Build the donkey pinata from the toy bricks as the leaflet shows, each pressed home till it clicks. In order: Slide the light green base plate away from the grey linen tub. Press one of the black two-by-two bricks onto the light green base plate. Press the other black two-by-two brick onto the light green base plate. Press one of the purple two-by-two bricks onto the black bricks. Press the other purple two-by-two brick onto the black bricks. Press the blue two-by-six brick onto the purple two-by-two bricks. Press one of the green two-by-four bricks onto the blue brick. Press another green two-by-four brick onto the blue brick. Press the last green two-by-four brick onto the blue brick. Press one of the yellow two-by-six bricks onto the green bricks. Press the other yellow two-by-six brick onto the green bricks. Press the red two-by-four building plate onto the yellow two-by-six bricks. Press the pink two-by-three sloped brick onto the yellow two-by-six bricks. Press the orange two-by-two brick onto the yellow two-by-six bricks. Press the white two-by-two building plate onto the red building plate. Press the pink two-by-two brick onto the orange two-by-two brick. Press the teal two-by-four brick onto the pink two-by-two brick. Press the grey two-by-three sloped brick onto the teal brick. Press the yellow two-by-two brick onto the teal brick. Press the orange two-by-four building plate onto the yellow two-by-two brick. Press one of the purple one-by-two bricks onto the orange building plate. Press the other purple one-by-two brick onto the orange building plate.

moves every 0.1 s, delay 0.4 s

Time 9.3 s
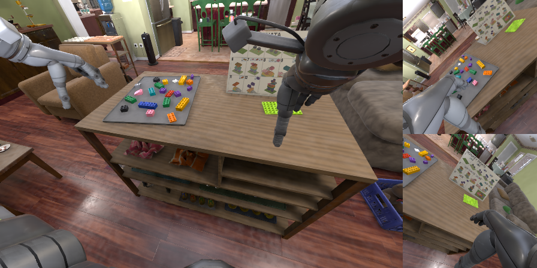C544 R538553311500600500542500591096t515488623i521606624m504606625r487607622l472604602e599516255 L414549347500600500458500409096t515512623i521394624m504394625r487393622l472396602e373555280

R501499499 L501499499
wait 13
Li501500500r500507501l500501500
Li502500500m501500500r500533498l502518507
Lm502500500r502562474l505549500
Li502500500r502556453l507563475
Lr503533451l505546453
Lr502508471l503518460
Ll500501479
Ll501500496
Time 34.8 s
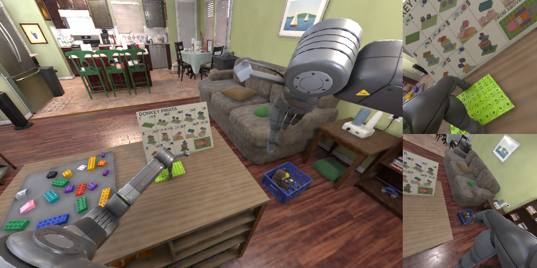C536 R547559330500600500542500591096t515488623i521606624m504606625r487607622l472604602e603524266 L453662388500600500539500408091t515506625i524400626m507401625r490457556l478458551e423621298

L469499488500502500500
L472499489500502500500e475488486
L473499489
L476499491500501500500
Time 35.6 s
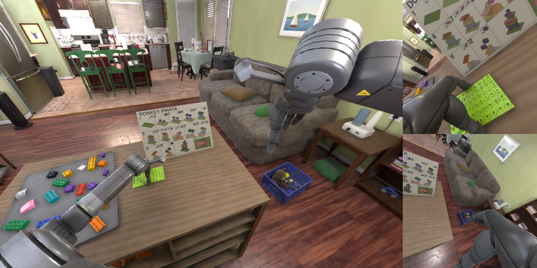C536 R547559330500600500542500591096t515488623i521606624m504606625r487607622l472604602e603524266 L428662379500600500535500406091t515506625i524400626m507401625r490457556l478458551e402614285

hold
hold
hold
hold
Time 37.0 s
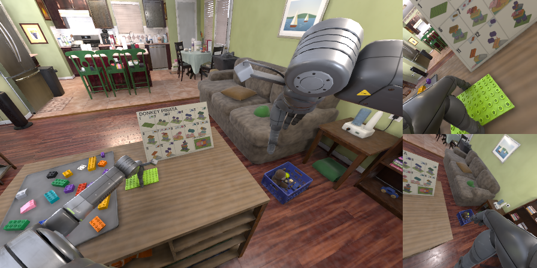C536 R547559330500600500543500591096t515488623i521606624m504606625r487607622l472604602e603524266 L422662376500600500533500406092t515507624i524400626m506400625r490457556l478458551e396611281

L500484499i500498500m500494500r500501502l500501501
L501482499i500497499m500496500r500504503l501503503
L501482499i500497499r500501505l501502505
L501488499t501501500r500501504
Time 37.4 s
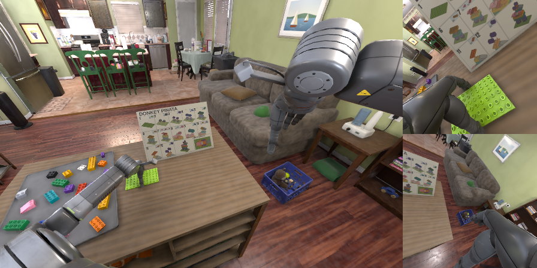C536 R547559330500600500542500591096t515488623i521606624m504606625r487607622l472604602e603524265 L422661376500600500533500406096t515509624i524399625m506398625r490457556l478458551e396611281

Li500498500r500499505
Lr500501505l500499503
Li500499500
Lr500500502l500500502
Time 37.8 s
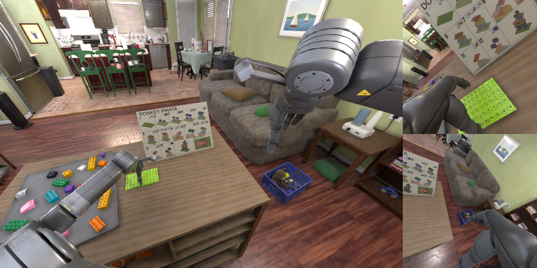C536 R547559330500600500542500591096t515488623i521606624m504606625r487607622l472604602e603524266 L422655376500600500533500406096t514511623i524396625m506393625r490459560l478461554e395609282

Lr500500501l500500501
L501498500
L502498500l501500501 B499501500
L503499500 B498502500
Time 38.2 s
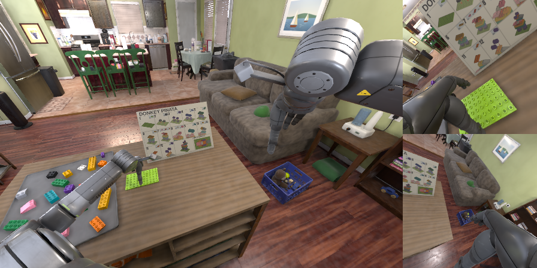C536 R547559330500600500542500591096t515488623i521606624m504606625r487607622l472604602e603524265 L422654376500600500533500406096t515512623i524394624m506393625r490460565l478460558e395609282

L504499500 B498503500
L504499500l500501501 B497503500
L505498500 B497504500
L507498500 B496504500
L508498501 B496505500
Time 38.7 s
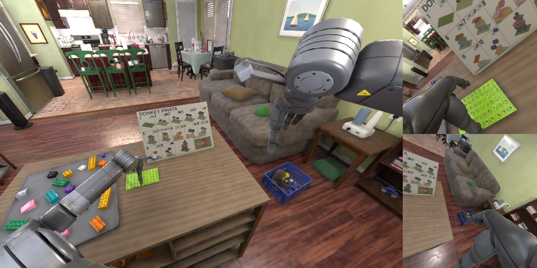C536 R547559330500600500543500591096t515488623i521606624m504606625r487607622l472604602e603524265 L422654377500600500533500406096t515512623i524394624m506393625r490460566l479460559e395609282

L508499502 B495505500
L508499501 B495506500
L509499501 B494506500
L510499501 B494507500
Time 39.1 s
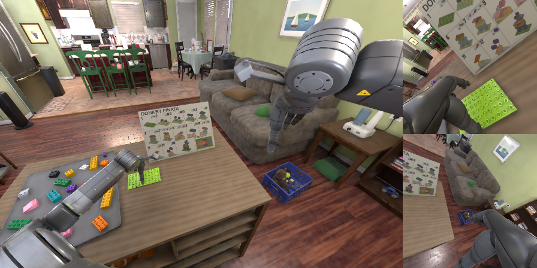C536 R547559330500600500542500591096t515488623i521606624m504606625r487607622l472604602e603524266 L425654377500600500533500406096t515512623i524394624m506393625r490460566l479461560e396610283

L511499502 B494508500
L512498502 B493508500
L512499503 B493508500
L513498502 B492509500
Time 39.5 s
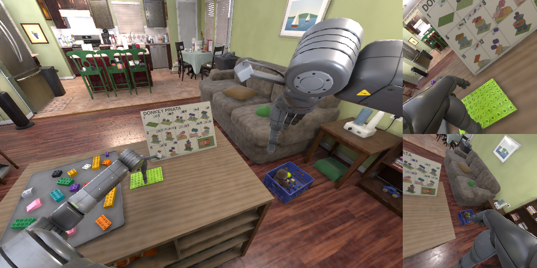C536 R547559330500600500542500591096t515488623i521606624m504606625r487607622l472604602e603524266 L428654378500600500533500406096t515512623i524394624m506393625r490460566l479461560e398611285

L514498502 B492510500
L514499502 B491510500
L514499503 B491510500
L515498503 B491511500
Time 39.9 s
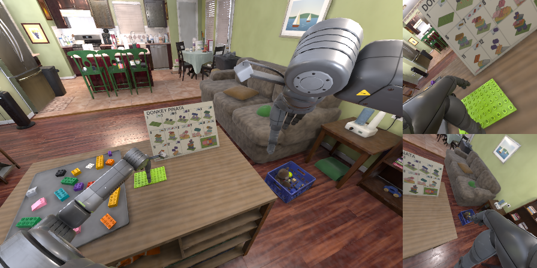C536 R547559330500600500542500591096t515488623i521606624m504606625r487607622l472604602e604524266 L432654379500600500533500406096t515512623i524394624m506393625r490460566l479461560e401612287

L516498503 B490511500
L516499503 B490511500
L516499503 B490512500
L517498503 B490513500
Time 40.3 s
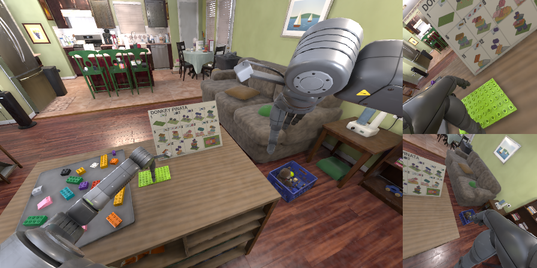C536 R547559330500600500542500591096t515488623i521606624m504606625r487607622l472604602e604524266 L437654381500600500533500406096t515512623i524394624m506393625r490460566l479461560e405614290

L517499504 B489513500
L518499504 B489512500
L519498503 B489512500
L519498503 B489513500
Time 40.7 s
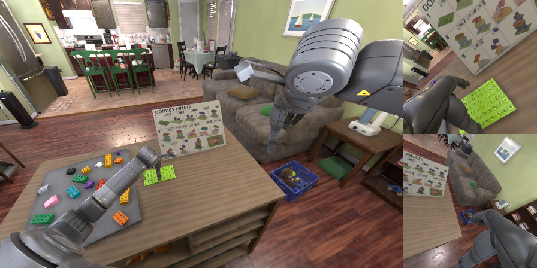C536 R547559330500600500542500591096t515488623i521606624m504606625r487607622l472604602e604524266 L443654382500600500533500406096t515512623i524394624m506393625r490460566l479461560e409616293

L518498503 B488514500
L518499504 B488514500
L518499504e512501509 B488513500
L519498504 B488513500
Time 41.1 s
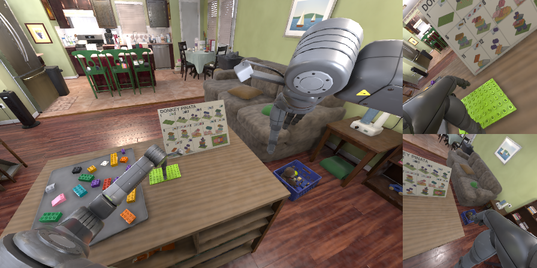C536 R547559330500600500543500591096t515488623i521606624m504606625r487607622l472604602e604524266 L450654384500600500533500406096t515512623i524394624m506393625r490460566l479461560e415617296

L520498503 B488513500
L520498503 B489514500
L519499504 B489514500
L519499505 B488514500
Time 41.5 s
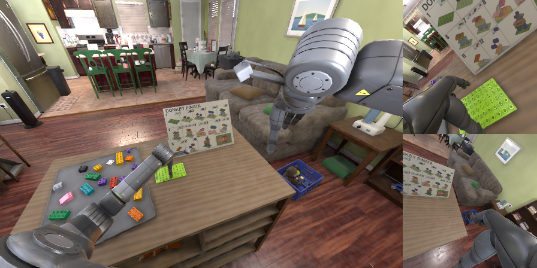C536 R547559330500600500542500591096t515488623i521606624m504606625r487607622l472604602e604524266 L458655386500600499533500406096t515512623i524394624m506393625r490460566l479461560e420618299

L519499504 B488514500
L519497503 B488513499
L519498503 B488513499
L519498504 B488513500
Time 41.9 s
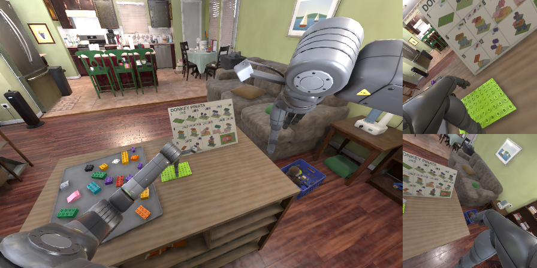C536 R547559330500600500542500591096t515488623i521606624m504606625r487607622l472604602e603524266 L465654388500600499533500406096t515512623i524394624m506393625r490460566l479461560e425619302

L519499503 B489514501
L517499504 B489513500
L518499504 B489513500
L517498504 B489512500
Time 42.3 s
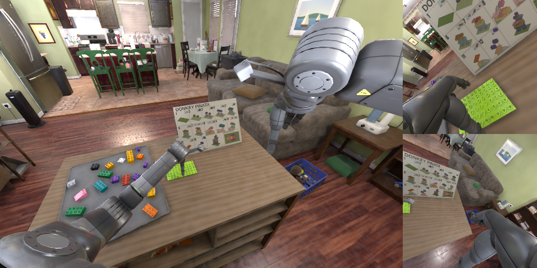C536 R547559330500600500543500591096t515488623i521606624m504606625r487607622l472604602e604524266 L472654390500600500533500406096t515512623i524394624m506393625r490460566l479461560e432619305

L518498502 B490512500
L517498503 B490512500
L517498503 B490512500
R500499499 L516499504 B490512500
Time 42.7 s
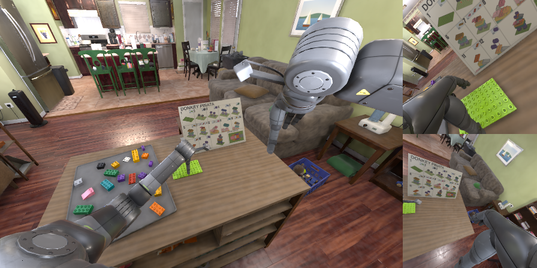C536 R546559330500600500542500591096t515488623i521606624m504606625r487607622l472604602e603524265 L479654392500600499533500406096t515512623i524394624m506393625r490460566l479461560e438619308

L515499503 B490511500
L515499502 B490511500
L514498502 B491510500
L514498502 B492510500
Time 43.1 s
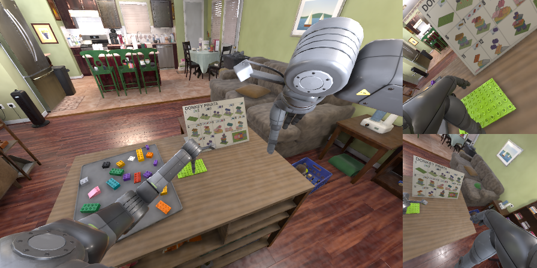C536 R546559330500600500543500591096t515488623i521606624m504606625r487607622l472604602e603524266 L485654394500600499533500406096t515512623i524394624m506393625r490460566l479461560e443618310

L513498503 B492509500
L513498503 B492509500
L512499501 B493508500
L511498501 B493508500
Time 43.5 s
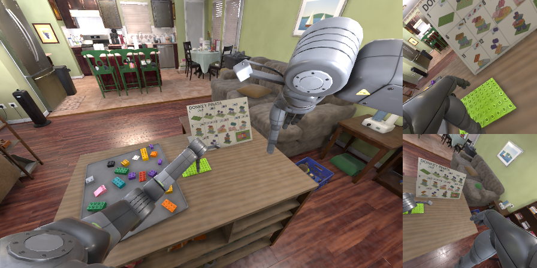C536 R546559330500600500543500591096t515488623i521606624m504606625r487607622l472604602e603524266 L491654395500600499533500406096t515512623i524394624m506393625r490460566l479461560e449617312

L510498501 B494507500
L510498502 B494507500
L509499501 B495507500
L508499501 B495506500
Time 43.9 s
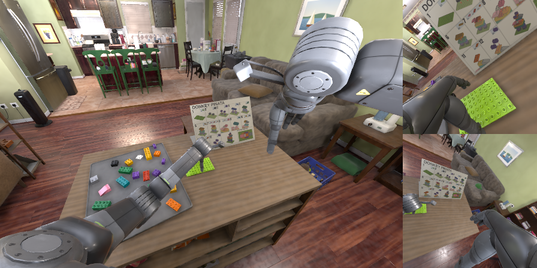C536 R546559330500600500543500591096t515488623i521606624m504606625r487607622l472604602e603524266 L496654396500600499533500406096t515512623i524394624m506393625r490460566l479461560e453616313

L508499501 B495505500
L507499501 B495505500
L506498500 B496504500
L504498500 B497503500
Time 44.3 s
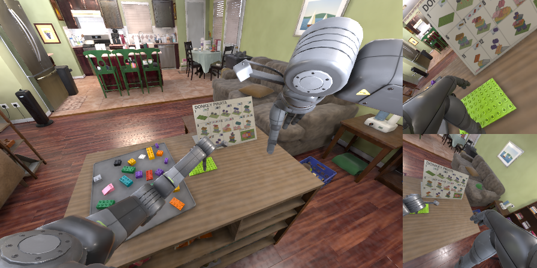C536 R546559330500600500542500591096t515488623i521606624m504606625r487607622l472604602e603524266 L499654398500600500533500406096t515512623i524394624m506393625r490460566l479461560e456615314

L504498500 B498503500
L504499500 B498503500
L503499500
hold
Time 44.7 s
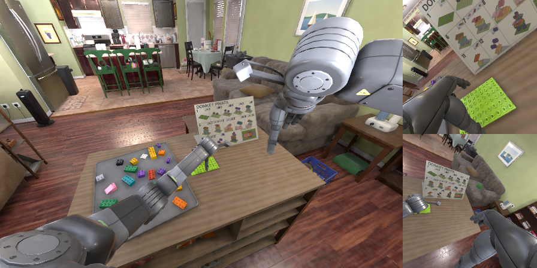C536 R546559330500600500543500591096t515488623i521606624m504606625r487607622l472604602e603524266 L502654398500600499533500406096t515512623i524394624m506393625r490460566l479461560e458614315

hold
hold
hold
hold
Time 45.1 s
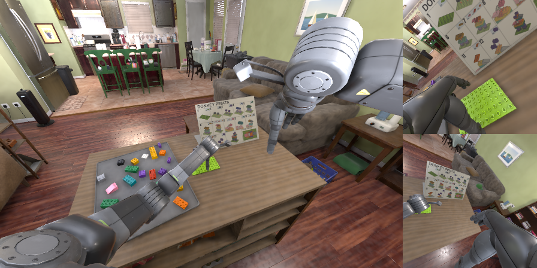C536 R546559330500600500543500591096t515488623i521606624m504606625r487607622l472604602e602524265 L503654399500600500533500406096t515512623i524394624m506393625r490460566l479461560e460614315

hold
L494498494t500495501i500505501m500506500
L487496488500501500500t500490501i500510501m500512500
L476495480500505500500t500489501i500512501m500513501
L468494473500509500500t500487500i500512500m500513500
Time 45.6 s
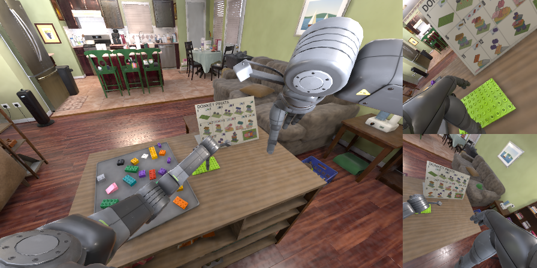C536 R546559330500600500542500591096t515488623i521606624m504606625r487607622l472604602e602524265 L503654399500600500533500406096t515512623i524394624m506393625r490460566l479461560e459614315

L461493467500512500500t500488500i500511500m500512500
L457492464500515500500t500488500i500511500m500512500
L456492463500516500500t500495500i500502500m500502500
L456493463500516500500t500491500i500503500m500503500r500500498l500499498e435496473
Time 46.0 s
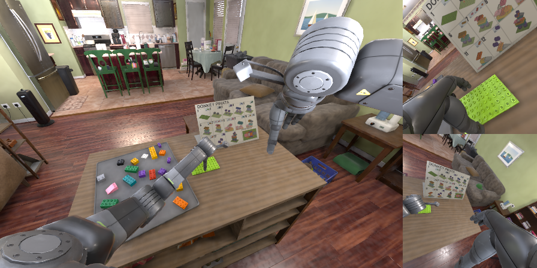C536 R546559330500600500542500591096t515488623i521606624m504606625r487607622l472604602e602524265 L498653395500600500531500405084t515503624i524404626m506404625r490460566l479461560e453617312

L456493463499516500500t500497500i500503500m500502500r500500501l500499500
L456492463499516500500t500497500i500503500r499500500
L456492463499516500500t500501500r500500501l500500501
L456492463500516500500t500498500i500501500m500501500
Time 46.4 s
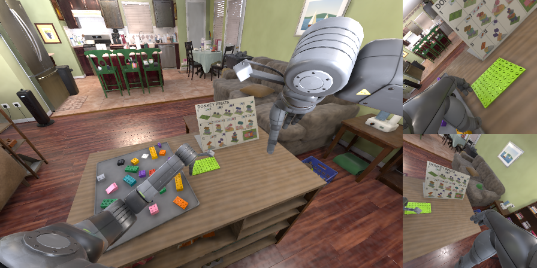C536 R546559330500600500542500591096t515488623i521606624m504606625r487607622l472604602e602524265 L483651382500600500513500401059t515490624i524416626m506417625r490460566l479461560e431622302

L456492462500516500500t499501500
L457492462500516500500e447458460
L458493463499516500500e460468452
L457493462499516500500t500501500e469473446
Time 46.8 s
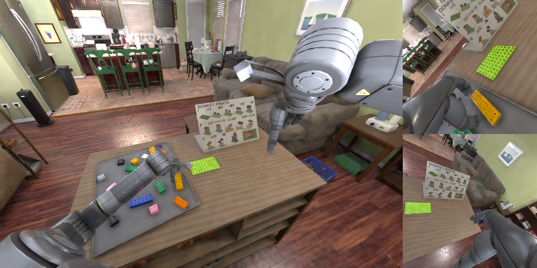C536 R546559330500600500542500591096t515488623i521606624m504606625r487607622l472604602e603524266 L466649368500600500492500400053t516486624i524418626m506418625r490460566l478460560e407616290

L456493463499516500500e476474444
L456493463500516501500e482474445
L455493464500516501500e494487442
L455493464500515501500e507504442
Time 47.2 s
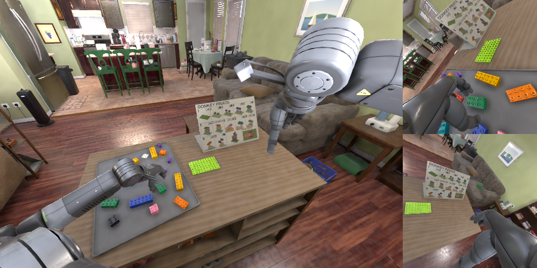C536 R547559330500600500542500591096t515488623i521606624m504606625r487607622l472604602e603524266 L449646353500600500470500405053t515487624i524419626m506419625r490460566l478460560e386601274

L455496464500516500500e517516446
L457502464499516500500e523522454
L464512469499513501500e526526467
L473522475499510501500e523521478
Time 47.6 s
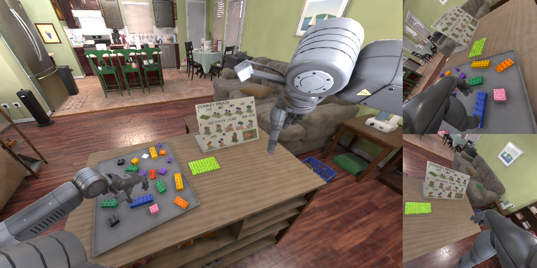C536 R547559330500600500542500591096t515488623i521606624m504606625r487607622l472604602e603524266 L432643339500600500450500414054t515487624i524419626m506419625r490460566l478460560e379593251

L485526486
L494522494
L500513499
hold
